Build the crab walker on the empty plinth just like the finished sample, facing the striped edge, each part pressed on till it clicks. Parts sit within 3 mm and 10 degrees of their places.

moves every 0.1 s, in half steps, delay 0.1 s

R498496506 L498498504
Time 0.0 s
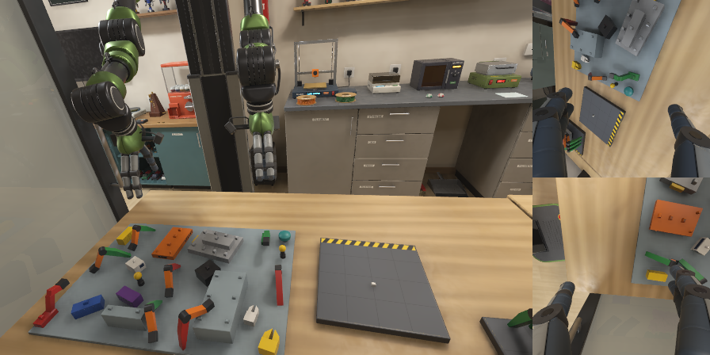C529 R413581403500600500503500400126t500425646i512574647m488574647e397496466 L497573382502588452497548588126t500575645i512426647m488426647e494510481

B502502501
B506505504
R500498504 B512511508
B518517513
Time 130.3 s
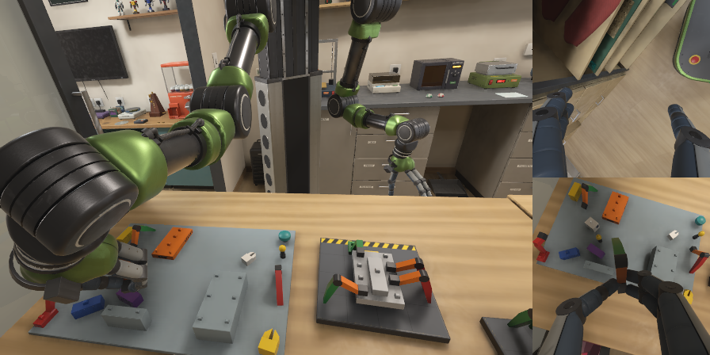C529 R445574312499589546598491520006t500489644i512512646m488512646e479533375 L621638448519591463460542581126t500575645i512426647m488426647e579575532

R501444503e501442498 L502448501e501444498
R501456503e500444500 L502458501e501446498
R501472503 L501474503e501462498
hold
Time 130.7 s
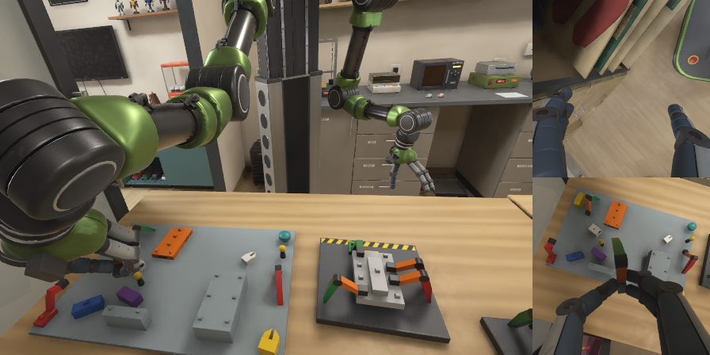C529 R445566312499589546598491520006t500489644i512512646m488512646e479524375 L621630448519591462460542581126t500575645i512426647m488426647e579566532

hold
hold
hold
R528494510496490500500
R558496516492480499500
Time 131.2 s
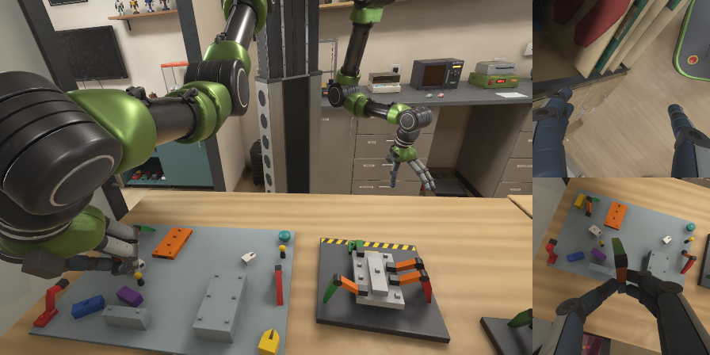C529 R445566312499589546598491520006t500489644i512512646m488512646e479522375 L621629448519591463460542581126t500575645i512426647m488426647e579564532

R603498524486466496500
R635496529483456493500
R658496537482448490500
R666496540482446490500
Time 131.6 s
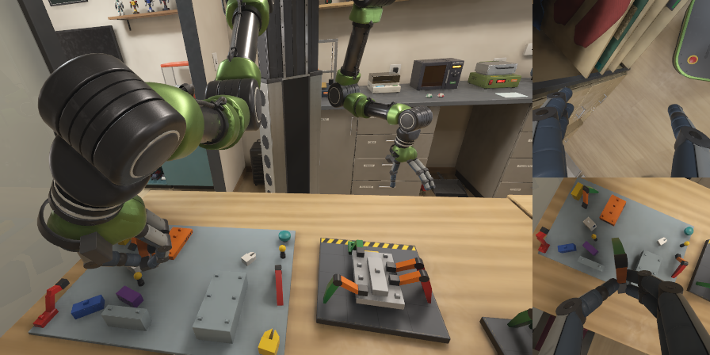C529 R457566314494592540593491535006t500489644i512512646m488512646e486533382 L621629448519591463460542581126t500575645i512426647m488426647e579564532

R667498541483444488500t500529483
R666498538484444487500
R666498538485444485500
R666500538486444483500
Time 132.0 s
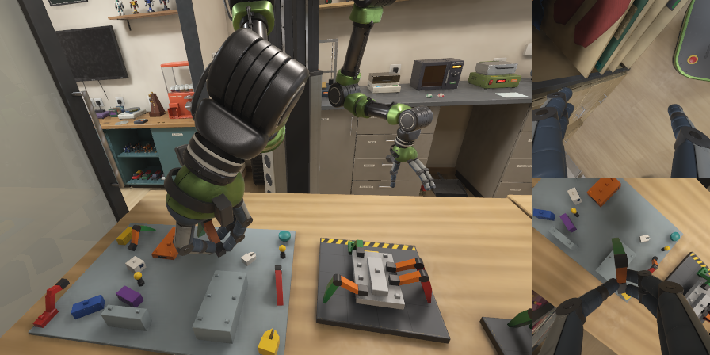C529 R483566319489595528578491562006t500489644i512512646m488512646e498546393 L621629448519591463460542581126t500575645i512426647m488426647e579564532

R666504538488444482500
R666512538489444480500
R663530537492444479500
R654550535492446479500
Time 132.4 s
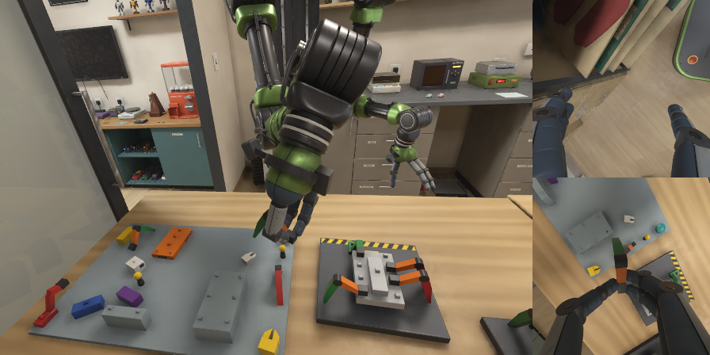C529 R509566324490598517555491583006t500489644i512511646m488512646e507552403 L621629448519591463460542581126t500575645i512426647m488426647e579564532

R633584530494454482500
R609610525496464485500
R571620517498476488500i500472484m500471483
R541612511
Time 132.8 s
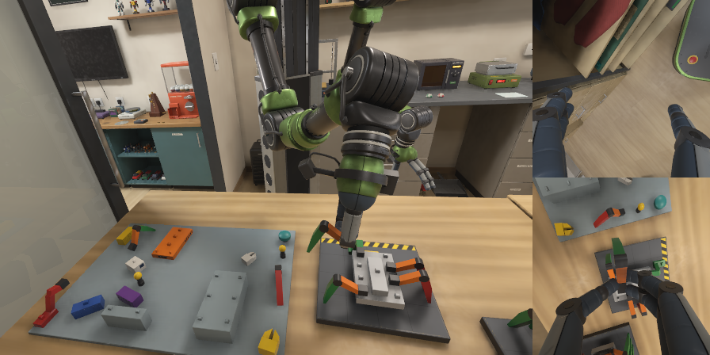C529 R532577329495599512530490595006t500489644i512511646m488512646e511557412 L621629448519591463460542581126t500575645i512426647m488426647e579564532

R516588504498494495500
R506562502
R501536503
R499520502
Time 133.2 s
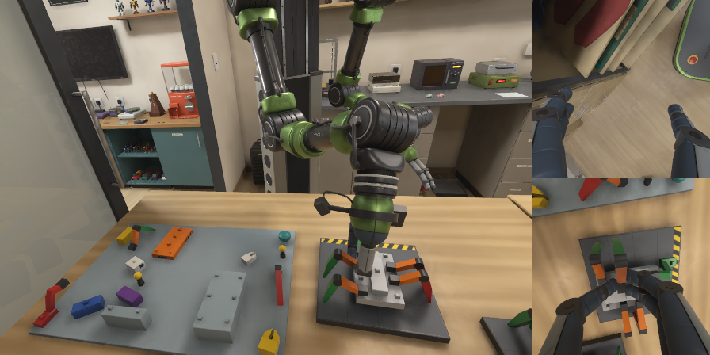C529 R537593330498599511524490597006t500489644i512511646m488512646e510559417 L621629448519591463460542581126t500575645i512426647m488426647e579564532

hold
hold
hold
hold
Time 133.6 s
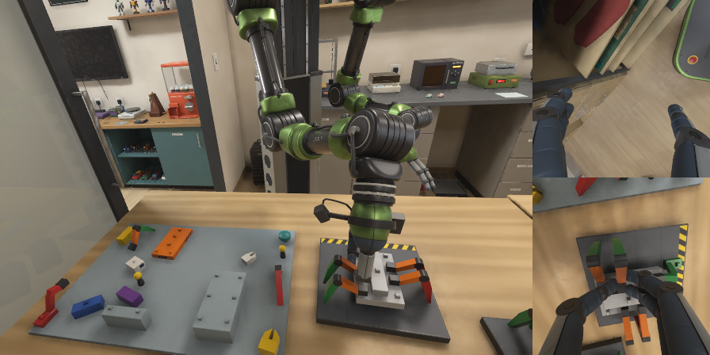C529 R537595330498599511524490597006t500489644i512511646m488512646e510560418 L621629448519591462460542581126t500575645i512426647m488426647e579564532

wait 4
Rt500528484
R497500501
hold
hold
R499498502
hold
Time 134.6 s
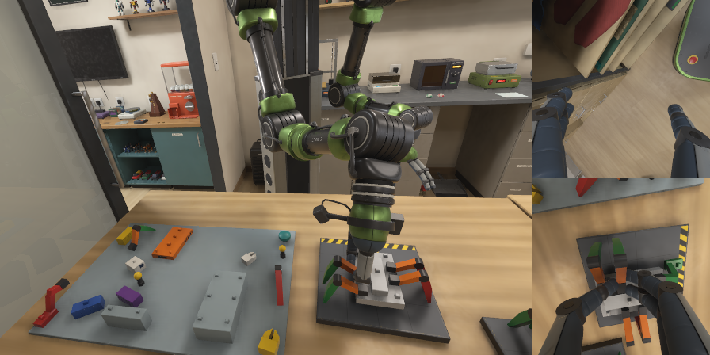C529 R537596330498599511524490597006t500488644i512511646m488511646e510560418 L621629448519591462460542581126t500575645i512426647m488426647e579564532

hold
R500498504497500501500
R500500504
R500504504496500500500
R501506503
R502506501
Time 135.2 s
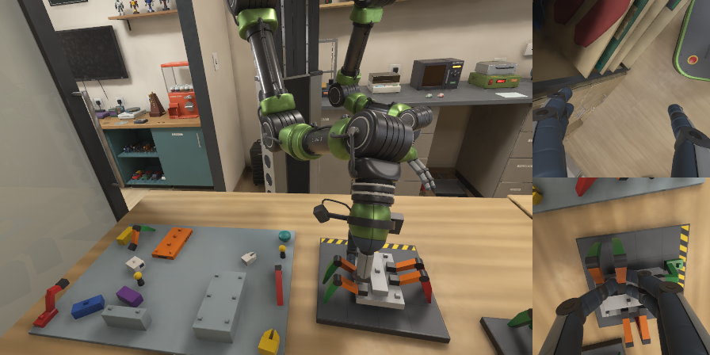C529 R537596330498600509524491597006t500488644i512511646m488511646e510560419 L621629448519591462460542581126t500575645i512426647m488426647e579564532

R502506501
R502508501
R499508502
hold
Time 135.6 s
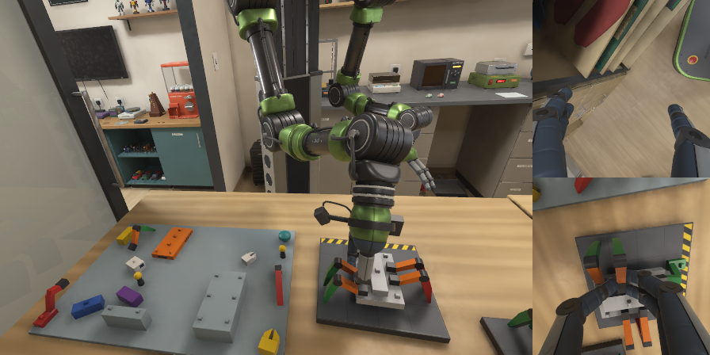C529 R537597330498600509524492597006t500488644i512511646m488511646e510561419 L621629448519591462460542581126t500575645i512426647m488426647e579564532

hold
hold
hold
hold
Rt500515493i500485493m500485493
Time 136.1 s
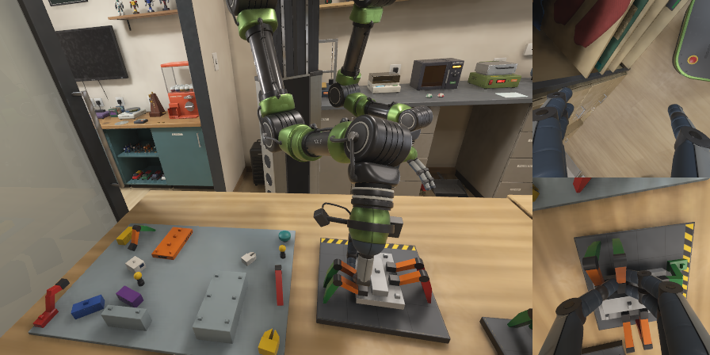C529 R537598330498600509524492597006t500488644i512511646m488511646e509561420 L621629448519591462460542581126t500575645i512426647m488426647e579564532

R499498502t500501500i500499500m500499500
Rt500499500i500501500m500501500
Rt500498500i500503500m500503500
R499496502t500497500
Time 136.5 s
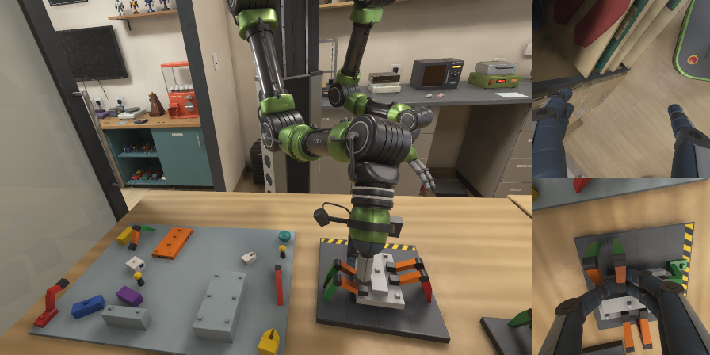C529 R537598330498600509524492597010t500487645i512513647m488513646e509561420 L621629448519591462460542581126t500575645i512426647m488426647e579564532

R500494500501500503500i500502500m500502500
R500490500508500508500i500501500m500501500
R501486498516500518500
R500480496529502530500t500498500
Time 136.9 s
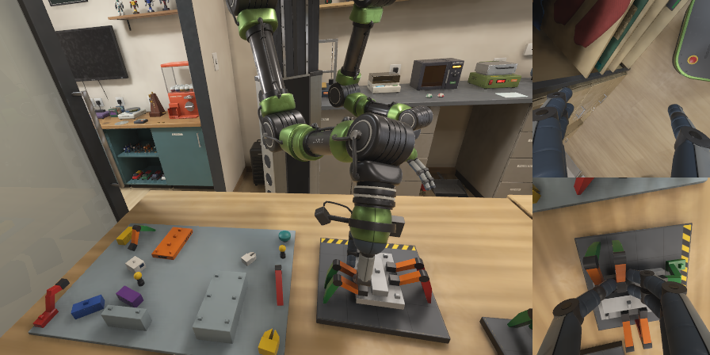C529 R537597330496599511524491597013t500485644i512515646m488515646e510560419 L621629448519591462460542581126t500575645i512426647m488426647e579564532

R502478496536502539500t500502501i500497500m500497500
R502480496537502540500i500496500m500496500
R503486499531500535500i500496500m500496500
R500492500520500524500t500504500i500496500m500496500
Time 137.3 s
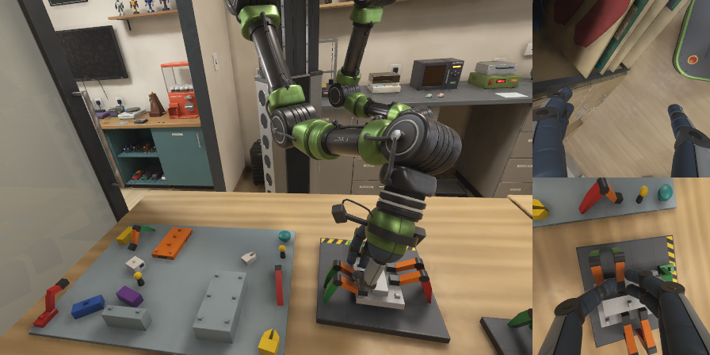C529 R537594329477593528528478594010t500486645i512512646m488513646e516554408 L621629448519591463460542581126t500575645i512426647m488426647e579564532

R499500502t500513495i500491497m500491497
R499508502t500503500i500498500m500498500
R497512503t500508496i500493497m500493497
R497518503t500496503i500503502m500503502
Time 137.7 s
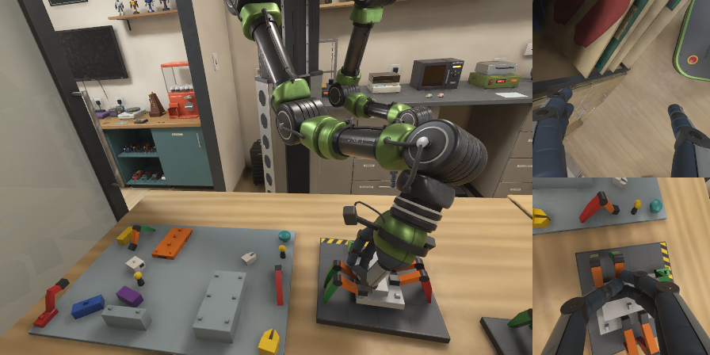C529 R537595329470589534530474592000t500493644i512507645m488507645e520549404 L621629448519591462460542581126t500575645i512426647m488426647e579564532

R496522505t500496502
R496526505t500494503
R493532506t500492503i500504502
R493532506t500491504i500505503
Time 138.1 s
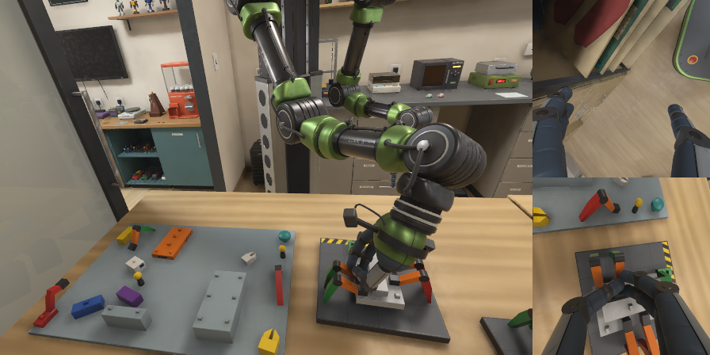C529 R537596329470589534530475592000t500495643i512506645m488509646e520549403 L621629449519591462459542581126t500575645i512426647m488426647e579564532

R491532507t500490504i500505503
Rt500489505i500505503
Rt500487505i500506503m500501500
Rt500486506i500506504
Rt500485506i500507504
Rt500483507i500507505
Rt500482507i500508505m500501501
R491528507t500481507
R493518506t500480507i500509505
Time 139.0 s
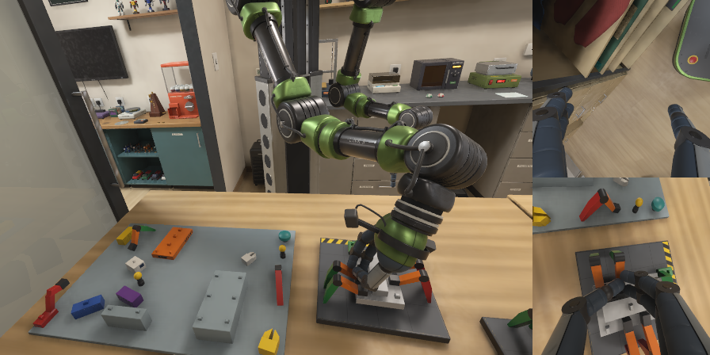C529 R537596329469589534530475592000t500495643i512507645m488510647e520549403 L621629449519591462459542581126t500575645i512426647m488426647e579564532

R494506504t500476507i500512505m500503500
R495494502t500475507i500513505m500501500
R490478502501502498500t500472506i500510502m500502499
R464454508500512500500t500467504i500505498m500507500
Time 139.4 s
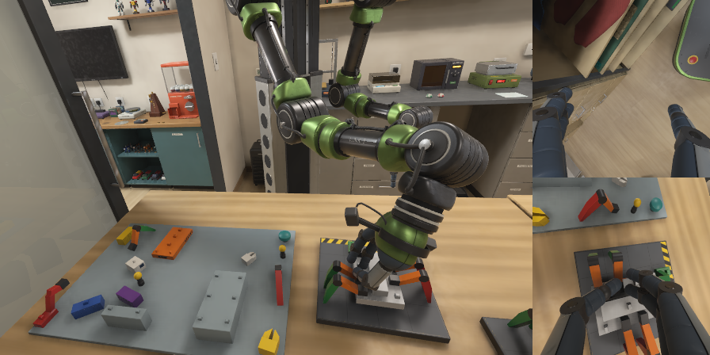C529 R537595330470589534530475592013t500484647i512517650m488512647e520549403 L621629448519591462459542581126t500575645i512426647m488426647e579564532

R430428520498524504500t500488500i500501497
R390430529497538507500t500492499m500506500
R361450541496550509500t500498499
R346470550492556509500t500507498
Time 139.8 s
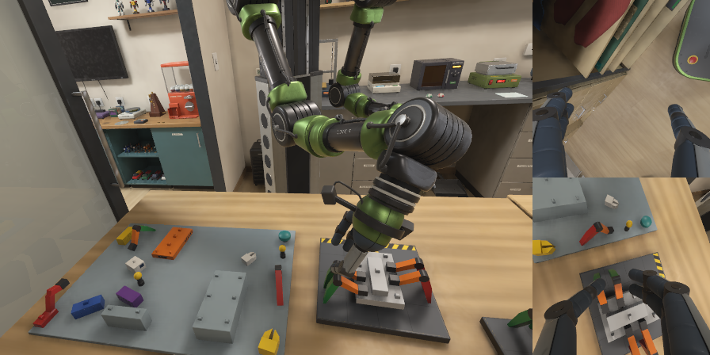C529 R526586333473589537542476588032t500469648i512519647m488518647e517551404 L621629448519591462460542581126t500575645i512426647m488426647e579564532

R343480553486558507500t500510498
R342488554479558508500
R341492556475560509500
R341494556475560509500
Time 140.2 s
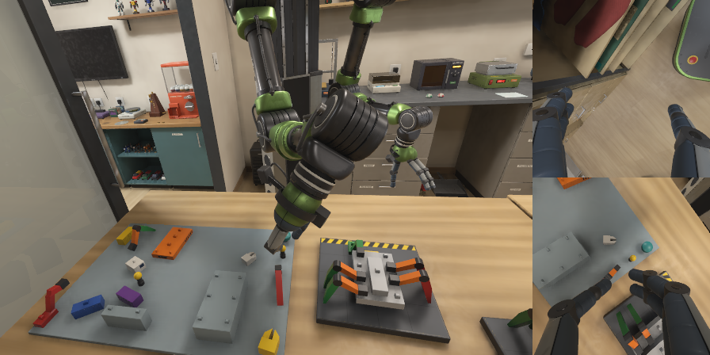C529 R502583340481591537568485572023t500478646i512519647m488519647e506557410 L621629448519591462460542581126t500575645i512426647m488426647e579564532

R341496556476560509500t500501500
R341496556480560511500t500501500
R340498554485560511500
R340498554489560511500
